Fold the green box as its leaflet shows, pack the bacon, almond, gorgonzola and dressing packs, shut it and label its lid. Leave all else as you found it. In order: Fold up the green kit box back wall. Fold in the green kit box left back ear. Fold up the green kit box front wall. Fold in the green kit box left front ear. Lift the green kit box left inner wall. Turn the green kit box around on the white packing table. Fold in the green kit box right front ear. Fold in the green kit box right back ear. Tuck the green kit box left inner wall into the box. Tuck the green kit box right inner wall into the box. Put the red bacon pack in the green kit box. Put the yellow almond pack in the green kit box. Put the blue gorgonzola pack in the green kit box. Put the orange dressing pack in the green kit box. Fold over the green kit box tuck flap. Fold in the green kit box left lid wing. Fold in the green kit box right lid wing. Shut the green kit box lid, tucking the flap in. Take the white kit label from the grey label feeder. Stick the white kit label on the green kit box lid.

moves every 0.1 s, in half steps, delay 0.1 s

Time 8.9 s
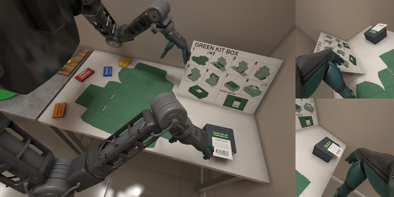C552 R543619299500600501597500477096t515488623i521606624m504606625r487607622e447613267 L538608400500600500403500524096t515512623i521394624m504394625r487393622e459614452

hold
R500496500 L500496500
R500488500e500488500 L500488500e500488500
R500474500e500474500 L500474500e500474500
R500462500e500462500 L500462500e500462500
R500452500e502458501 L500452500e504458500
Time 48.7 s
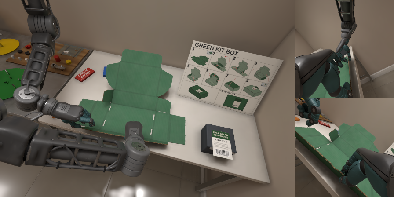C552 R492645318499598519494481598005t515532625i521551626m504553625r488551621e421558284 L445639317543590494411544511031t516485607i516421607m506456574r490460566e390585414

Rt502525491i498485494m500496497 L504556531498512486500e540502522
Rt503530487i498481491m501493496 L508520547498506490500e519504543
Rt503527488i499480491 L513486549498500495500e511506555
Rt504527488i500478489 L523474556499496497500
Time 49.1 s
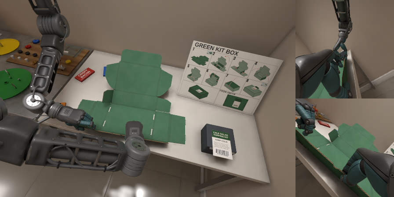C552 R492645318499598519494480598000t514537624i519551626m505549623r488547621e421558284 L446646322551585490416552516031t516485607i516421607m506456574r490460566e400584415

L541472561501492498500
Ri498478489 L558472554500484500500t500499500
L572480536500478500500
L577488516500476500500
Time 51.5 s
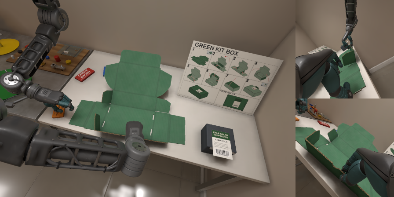C552 R492645318499598520495480598000t516537624i521551626m505549622r488547621e421558284 L417644341542590493411543514031t516484607i516421607m506456574r490460566e392585434

R503480508488500501500 L499510497
R503460517476500504500i497478489m500499500 L497520492500502500500
R504450524471500504500e485496454 L498524490
R502456528471500504500m500498499r501496498 L503524495
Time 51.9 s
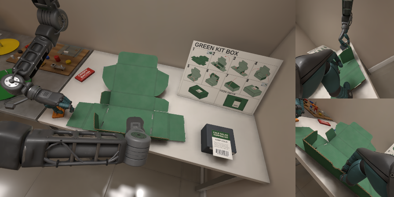C552 R492640319497600509495491599000t516537624i522550626m505549623r488547622e419559279 L416647340542591493411542514031t516484607i516421607m506456574r490460566e392585433

R504458531471500504500 L503524499
R504462529474500503500 L502524501
R504476520483500503500 L504516500
L508506497
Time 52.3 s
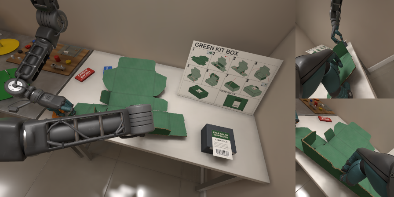C552 R493632325495599490495510599000t516537624i522550626m505549623r488547621e420556275 L417652340542591493411543514031t516484607i516421607m506456574r490460566e392585431

L518502496
L527500496
L533500496
R499502497503498499500 L533500496
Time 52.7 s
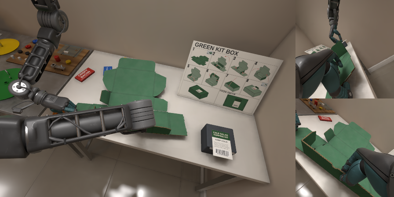C552 R493631325495599488495511599000t516537624i522550626m505549623r488547621e421556276 L421652339542591493411542514031t516485607i516421607m506456574r490460566e393585430

R498518486513498497500 L524506496
R496536471524500496500 L512510499
R493550465532500498500 L501504498
R493550470533500496500 L500494500
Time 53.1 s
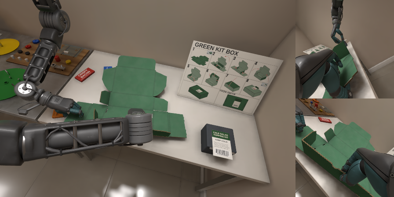C552 R493636321496600500495500600000t516537624i522550626m505549623r488547621e419557276 L425653339542591493411542514031t516485607i516421607m506456574r490460566e395585429

R497548479527500496500 L504484500
R499542484520500496500 L506476501e512498508
R499524493513500497500 L514456498
L527436496
